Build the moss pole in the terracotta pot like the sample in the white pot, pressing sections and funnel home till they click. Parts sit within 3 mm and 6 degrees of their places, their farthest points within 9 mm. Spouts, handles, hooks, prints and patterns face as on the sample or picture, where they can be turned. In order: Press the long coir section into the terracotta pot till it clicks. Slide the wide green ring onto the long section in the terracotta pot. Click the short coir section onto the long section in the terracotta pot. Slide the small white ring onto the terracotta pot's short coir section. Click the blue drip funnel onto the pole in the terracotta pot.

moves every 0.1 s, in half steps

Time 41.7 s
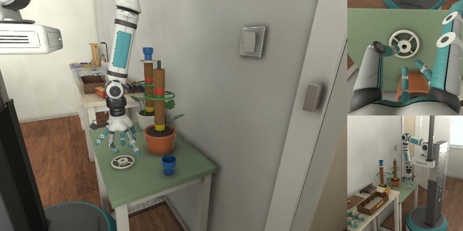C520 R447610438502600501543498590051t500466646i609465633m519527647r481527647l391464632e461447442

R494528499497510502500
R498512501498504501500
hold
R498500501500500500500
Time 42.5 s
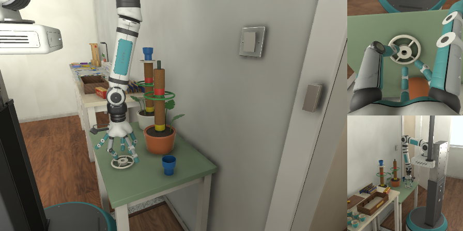C520 R447615438500600500547500588051t500466646i609465633m519527647r481527647l387464629e461452443

R502540499
R500534500
R498526501
R500518503
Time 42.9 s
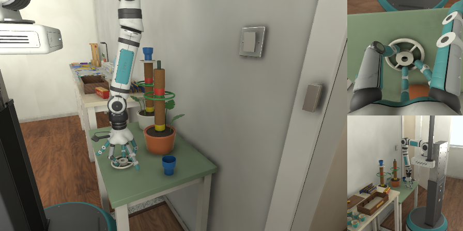C520 R447623437500600500547500588051t500466646i609465633m519527647r481527647l387464629e462460442

R500510503
hold
Rm502502500
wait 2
R500500500t500501500m501500501r500499500
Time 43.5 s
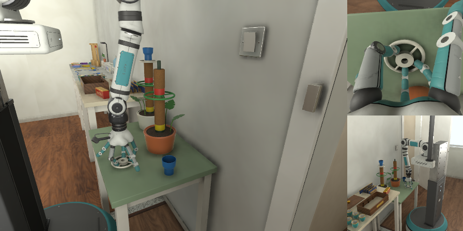C520 R447624438500600500547500588049t500467646i609465633m519526646r481526646l387464629e462461443

Rt500504500m498497501r503496500
Rt500508500m496494501r505493500
R500498503m497497500r503496500
R498494501t500502500m497496500r501500500
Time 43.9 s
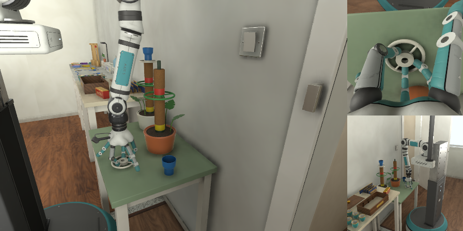C520 R447624438500600500547500588040t500472647i609465633m517523647r483523647l387464629e462461442

R498486501m499499499r501498499
R502466503500498500500t500506497i503499497m496495498r504494497l502500502
R503444505500494500500t500512495i500499500m494492496r507490496l505502505
R503422508500490500500t500512495i497501503m494492496r507490496l506502505
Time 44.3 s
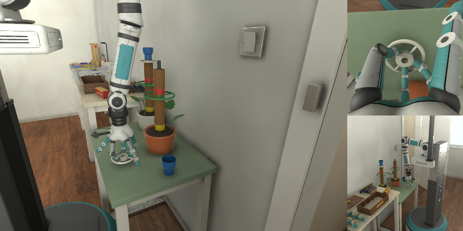C520 R447616438500600500545500589039t500473646i608465634m516522647r484522647l389464631e462453443

R505406511498488501500i495502504l506502505
R508398511498486501500t500512495i494502504m494492496r507490495l506502505
R508394514500484500500t500513494i495502504m493491495r508489494l506502505
R509392516500484500500i494502504l506502504
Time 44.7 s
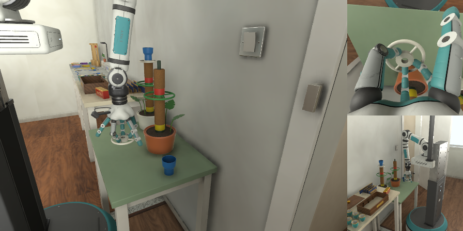C520 R449594440500600500536500593038t500473646i602467638m516521646r484522647l396466637e455430443

R510392515500486500500i494502504r507489494l506502504
R513394515501486502500i497501502l505501503
R514394517500484503500i497501502l506502503
R519396521498484501500
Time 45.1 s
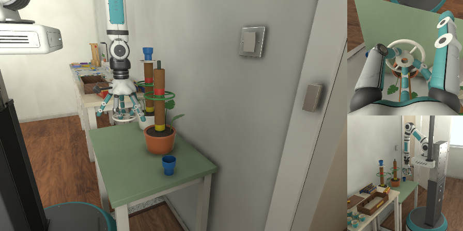C520 R452570443500600500525500597038t500473646i597469642m515521646r484522647l403469642e440407440

R523396523500484500500l504501502
R524396524500484500500l505502502
R527398528500486500500
R529400528500486500500
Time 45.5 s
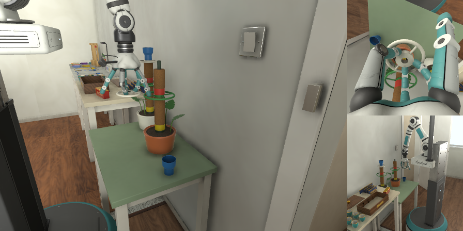C520 R457547448500600500513500599038t500473646i596469643m515521646r484522647l410471644e421390435

R532400529500484500500
R533402530498484501500
R537406535498484501500
R545414540501484502500
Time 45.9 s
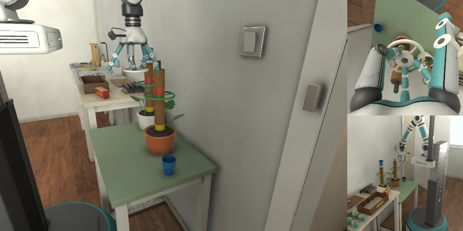C520 R464525455500600500500500600038t500473646i595469643m515521646r484522647l411471645e406383431

R553426544501484502500
R560448551500482500500
R564472553500482500500
R558498548500486500500
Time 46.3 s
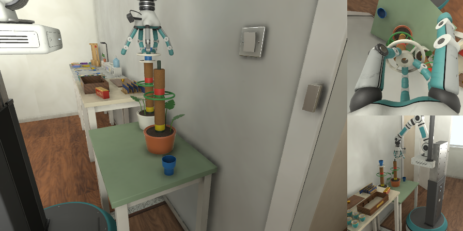C520 R477512465500600500487500599038t500473646i595469643m515521646r484522647l411471645e408383433

R548514537500490500500
R532518524500494500500
R515514514
R505510507
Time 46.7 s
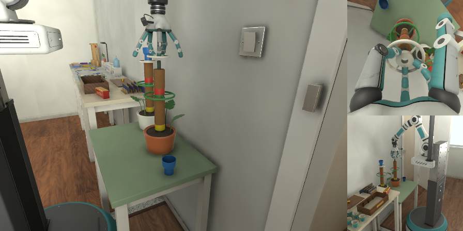C520 R485516471499600500482500598038t500473646i595469643m515521646r484522647l411471645e415387437

hold
R498502501
hold
hold
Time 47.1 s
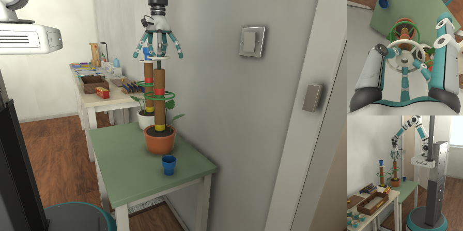C520 R485516471500600500482500598038t500473646i595469643m515521646r484522647l411471645e416388437

R500502503500498497500m495491496
R500504503
R498506501
R498508501499500498500
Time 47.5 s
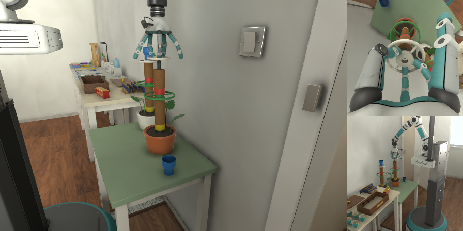C520 R485517471501600500481500598038t500473646i595469643m516521646r484522647l411471645e415388437

R500510503
R500514503
R500522503
R498528501
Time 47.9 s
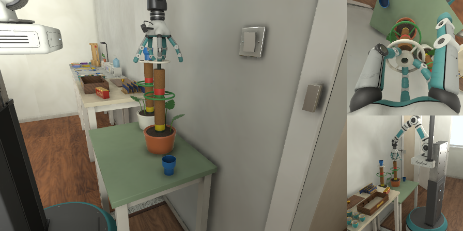C520 R485521471501600500481500598038t500473646i595469643m516521646r484522647l411471645e417389438

R498530501
R501530502
R500522503
R500512503
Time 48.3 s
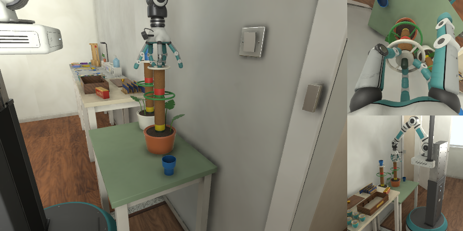C520 R485527471501600500481500598038t500473646i595469643m516521646r484522647l411471645e420391440

hold
hold
Rt500510496m495494497r504491496
Rt500503499m498498499r502497499
R498498501t500499500m501500500r500501500
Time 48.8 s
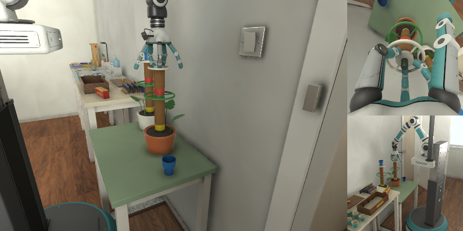C520 R485527471502600500481500598038t500473647i595469643m516521646r483522647l411471645e421391440

Rm501500500
Rm501501500r500501500
Rt500500499
R500496503t500497500i501500499m502503500r498502500l498499499
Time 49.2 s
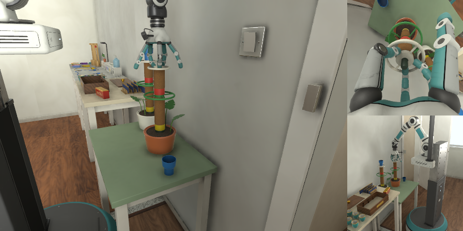C520 R485527471502600500481500598042t500471647i595469643m517522647r483524647l411471645e421391440

R500490503t500495500m503504500r497503500
R500480503t500496500i503499498m502503500l496499498
R498470501t500499500i510497493m501502500l488496493
R498466501i512496491l485495491
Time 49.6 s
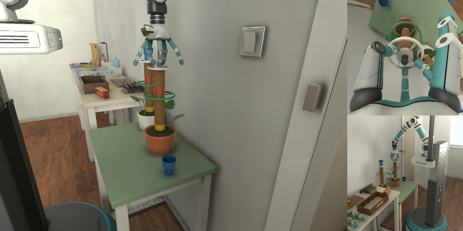C520 R485523471502600500481500598050t500467647i599468640m520526647r481527647l406470642e418389439

R498468501i511496492l487496492
R500478503i508497493l491497493
R500488503i505498495l492497494
R500496503i504499497
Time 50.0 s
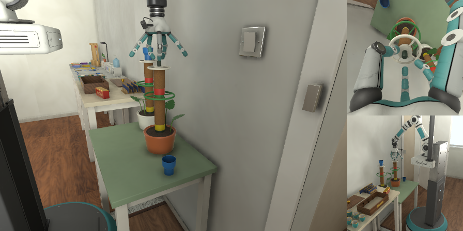C520 R485518471502600500481500598050t500467647i610464631m520526647r480527647l391465633e415388437

R501498502
hold
Rl499500499
Rt500499500m500501500
Rt500491503i496501503m505507503r495506502l503501503
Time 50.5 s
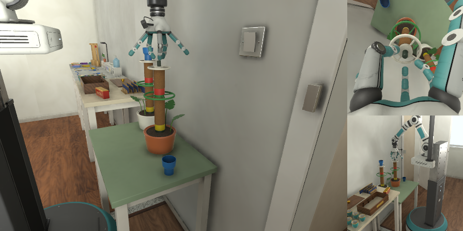C520 R485517471502600500481500598051t500467647i613464629m520527647r480527647l387464629e415388437

Rt500473505i488504509m515522505r485521504l512504509
Rt500456502i479506514m526536502r474536502l521507514
Rt500458498i478507513m527538497r472538497l523507514
Rt500469495i484505509m519527495r480527495l516505509
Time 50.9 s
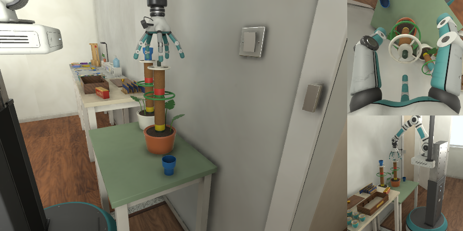C520 R485517471502600500481500598143t500420650i591470644m547564650r453564650l409470644e415388437

Rr490514496
Rm504505498
hold
hold
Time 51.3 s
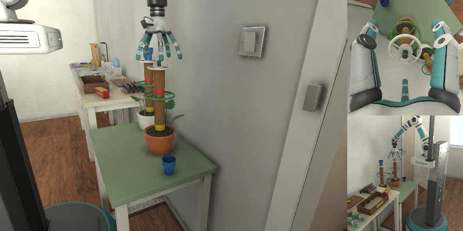C520 R485517471502600500481500598158t500410647i586472646m553572647r447573647l414472647e415388437

R500500493t500503500i498501500m499499500r501498500l502501500
R502500479t500507500i495502500m497496500r503496500l505502500
R505498455503502500500t500509500i492503500m495494500r505493500l508503500
R507498434504504502500t500510500i491503500m494492500r506492500l509503500
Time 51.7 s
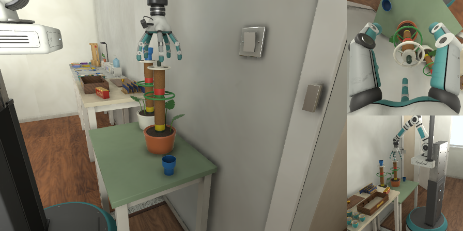C520 R486517463501600501482499598149t500418647i579475647m549567647r451567647l421475647e415387435

R512502416504506502500t500509500i490503500m494492500r506492500l510503500
R514512408503506500500t500507500i490503500m494492500r506492500l510503500
R512528409501506502500t500505499i490503499m494492499r506492499l510503499
R512546419501506502500t500505500i489503500m494492500r506492500l510503500
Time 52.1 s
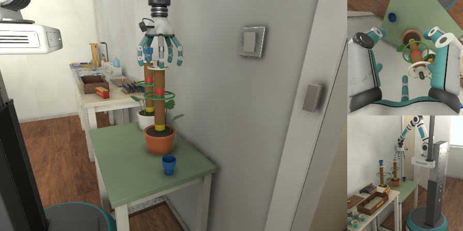C520 R489521443500600504487496599126t500428647i566478646m541557647r459557647l434479647e417387427

R513566435500508500500t500506500i489503500m494492500r506492500l510503500
R513582449497508500500t500507500i495502500m494491500r506492500l510503500
R513592462497508500500t500508500i495502500m498497500r503497500l504501500
R512598472497508500500t500508500i496502500m498497500r503496500l504501500
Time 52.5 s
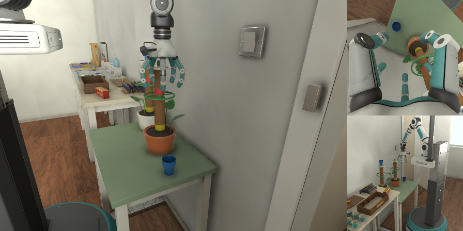C520 R492540432499600504493496600108t500436647i558481646m536549647r464549647l443481647e430394424

R510600479497506500500t500498500i497501500m498498500l503501500
R510602483497506500500t500501500i490503499m493491499r506491499l511504499
R510602483497508500500t500499500i499500500m499499500r501499500l501500500
R510602483499508498500t500505500
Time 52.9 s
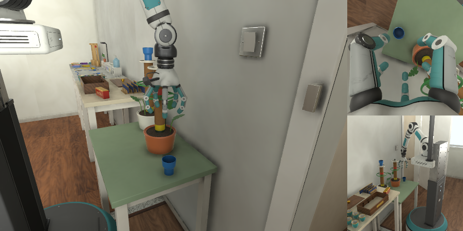C520 R494563427499600502498498600099t500437647i553483646m532545647r468545647l448483647e445409424

R509600484499506498500t500501500i501500500m501501500r499501500l498499500
R509600484496508498500t500504500i501500500m501501500r499502500l498500500
R509602484496508498500i501500500r499501500
R508600487499506498500
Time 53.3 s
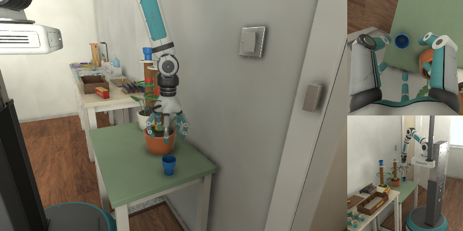C520 R497587424499600501504499600099t500441647i554482646m533546647r466546647l446483647e457427422

R506588488499506498500
R505572489499506498500
R503548493
R500528497499502498500
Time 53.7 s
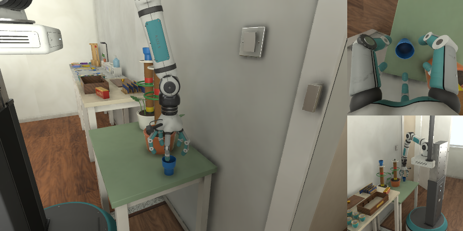C520 R498601421500600500507500600099t500442647i555482646m534546647r466547647l445483647e463442421

hold
hold
R498498501
hold
R498502501t500502500i498500500m499499500r501499500l502500500
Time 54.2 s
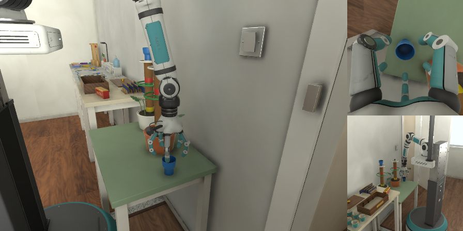C520 R498602421500600500507500600099t500442647i555482646m534546647r466547647l445483647e463443421

R498508501t500505500i495502500m497496500r503496500l505501500
R498518501t500508500i492503500m495493500r505493500l508502500
R498536501t500510500i490503500m494491500r506491500l510503500
R498546501t500511500i489503500m493490500r507491500l511504500
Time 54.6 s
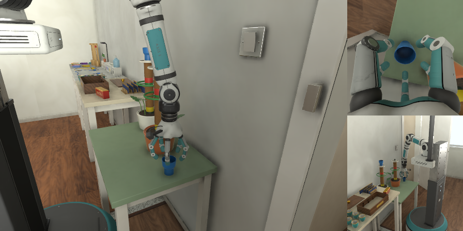C520 R498608421500600500507500600081t500451647i546485646m528539647r471539647l454485647e464448421

R498540501t500511500i489503500m493490500r507490500l511504500
R500526500t500511500i489504500m493490500r507490500l512504500
R498512501t500511500i489504500m493491500r507490500l511504500
Rt500511500i489504500m493491500r507490500l511504500
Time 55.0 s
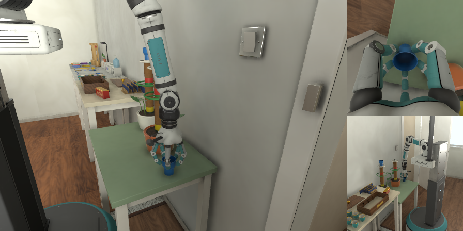C520 R498613421500600500507500600054t500465647i534489647m520528647r480528647l467489647e465454421

Rt500506500i495501500m496495500r503495500l505502500
R498500501t500506498i493502498m495493497r505494497l508502497
Rt500516492i479506489m486481488r514481488l522507488
Rt500526486i467511480m479470479r521471479l534511479
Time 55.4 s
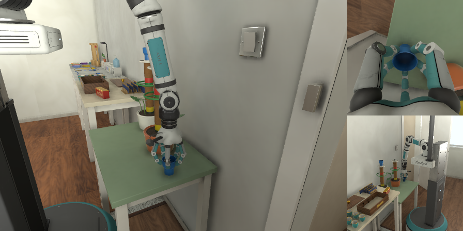C520 R498613421500600500507500600049t500467647i531490646m519526647r481526646l469490647e465454421

Rt500528484i464511477m477468476r522469477l537512476
Ri465511478m477469477
hold
R498492501t500527486i465510479l536511478
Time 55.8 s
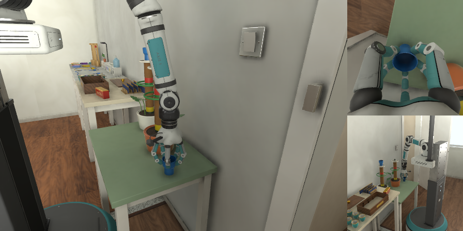C520 R498613421500600500507500600048t500468646i531491646m519526647r481526646l469491646e465454421

R498484501
R498468504
R497448507
R494426512
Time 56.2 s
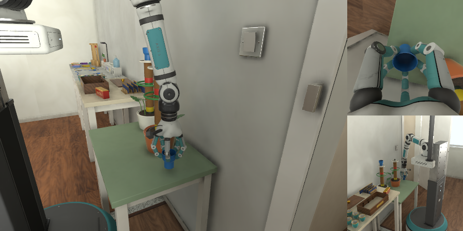C520 R497604422500600500507500600048t500468646i531491646m519526647r481526646l469491646e464447422

R491410516
R491400519
R489396520
R489396522
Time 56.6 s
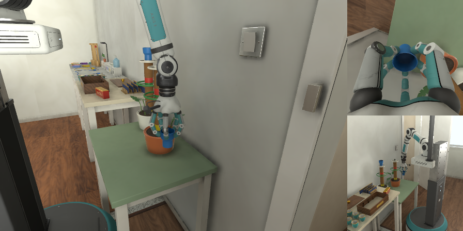C520 R496582426501600500507500600048t500468646i531491646m519526647r481526646l469491646e457427424

R489396522
R489396522
R489396522
R489396522
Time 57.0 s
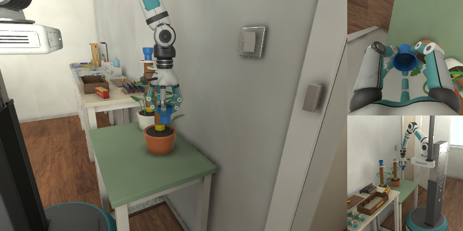C520 R493558431501600500507500600048t500468646i531491646m519526647r481526646l469491646e445409426

R490396524501498502500
R491398526m476470477
R489398527
R490398531
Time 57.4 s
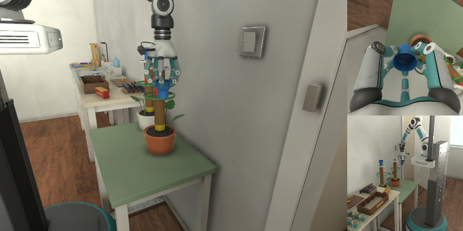C520 R491535437500600500507500600048t500468646i531491646m519526646r481526646l469490646e430395427

R489400537
R489404544
R491408550
R491416560
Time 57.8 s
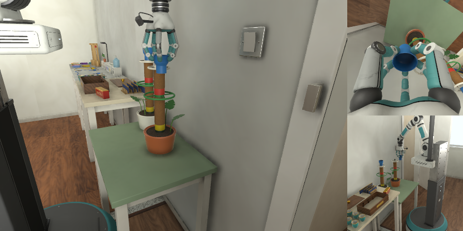C520 R489514446500600500507500600048t500468646i531491646m519526646r481526646l469490646e415386428

R488428570
R487446580
R487464582500502500500
R488486574
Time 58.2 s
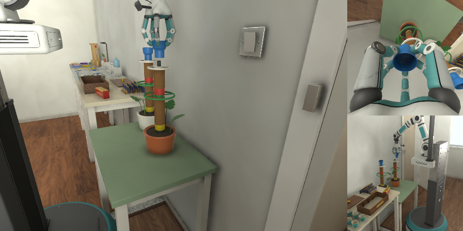C520 R486503463501600500507500600048t500468646i531491646m519526646r481526646l469490646e408383431

R491500560
R494508541
R497510524t500526486i465508479m476470476r522469477
R500508510
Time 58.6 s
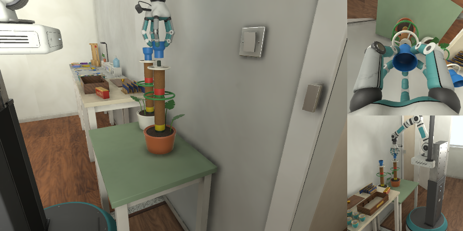C520 R485505471500600500508500600048t500468646i531491646m519526646r481526646l469490646e410384434

R500504503
R498502501
hold
hold
R500502503
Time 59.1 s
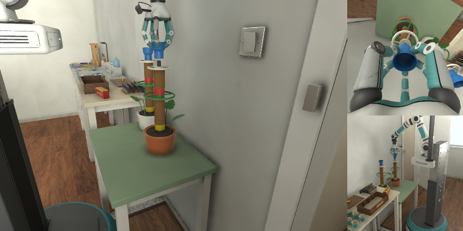C520 R485505471500600500507500600048t500468646i531490646m519526646r481526646l469490646e410385434

R500506503
R500510503
R500510503
R500510503
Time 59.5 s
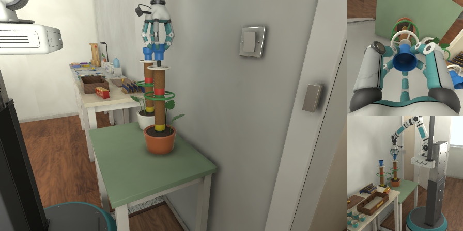C520 R485507471500600500507500600048t500468646i531490646m519526646r481526646l469490646e411385435

R500512503
R498512501
R498510501
R500510503
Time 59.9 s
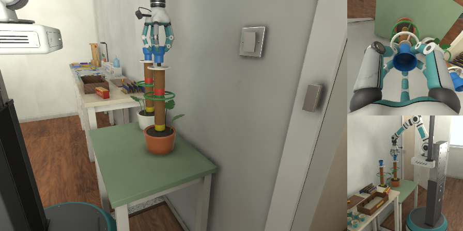C520 R485510471500600500507500600048t500468646i531490646m519526646r481526646l469490646e412386435

R500510503
R500510503
R500512503
R498512501
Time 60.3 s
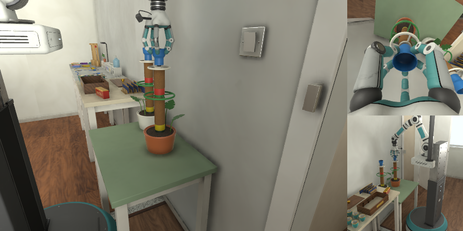C520 R485512471500600500507500600048t500468646i531490646m519526646r481526646l469490646e413386436

R498512501
R501510502
R500510503
R500514503
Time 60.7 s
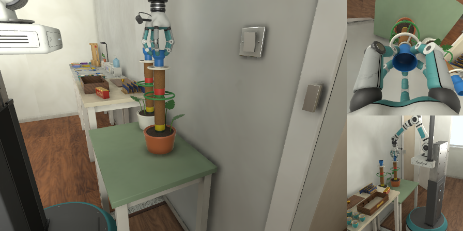C520 R485513471500600500507500600048t500468646i531490645m518526646r481526646l469490646e414387437

R500520503
R498524501
R498526501t500527486i466511479m478470478r522470478
R498530501
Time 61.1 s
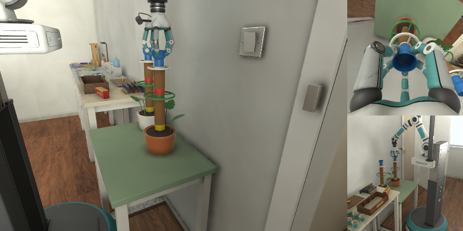C520 R485514471501600500507500600048t500468646i530491645m519526646r481525646l469490646e414387437

R502502503500500500500
R501502502
hold
R500504503
hold
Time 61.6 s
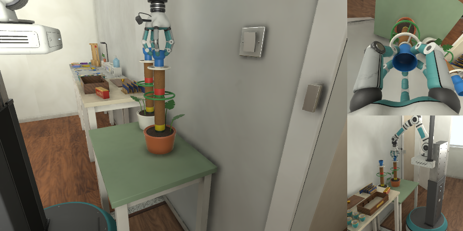C520 R485514471501600500507500600048t500468646i531491645m519526646r481526646l469490646e414387436

hold
R500502503501500502500
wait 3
R500498503
R500494503
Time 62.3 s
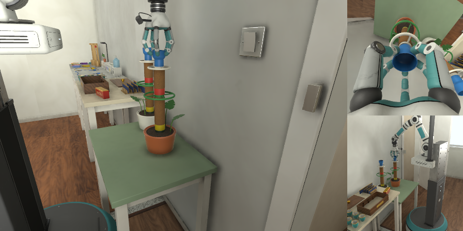C520 R485513471501600500507500600048t500468646i531491645m519526646r481526646l469490646e414387436

hold
R500494503500500500500
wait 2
Rt500514494i481506492m488483491r512483491l520506491
Rt500501500i499500500m500499500r500499500l501500500
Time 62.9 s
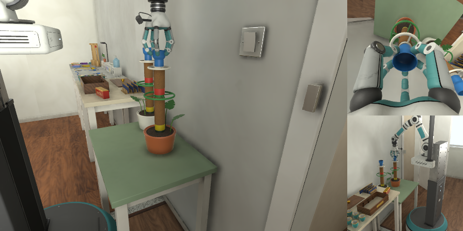C520 R485513471500600500507500600049t500467646i531491646m519526646r481526646l469490646e414387436

Rt500499500i501500500m500501500r500501500l499500500
R498494501
Rt500500499m500500499r500500499
Rt500500499i500500499l500500499
